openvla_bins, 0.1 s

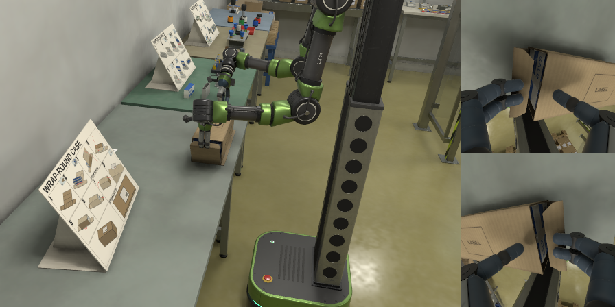R -43 -213 2015, -14 98 15, 20 -12 97, 40, tips 0 -29 130, 12 28 131, -12 28 130. L -95 -54 1724, -3 65 76, 8 -76 65, 41, tips 0 29 130, 12 -29 131, -12 -28 130. Base. Camera 908, 6 -87 -49

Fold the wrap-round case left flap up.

128 129 127 132 129 127 83 128 128 128 128 128 128 128 128 128 128 128 129 122 128 128 84 128 128 128 128 128 128 128 128 128 128 128 128
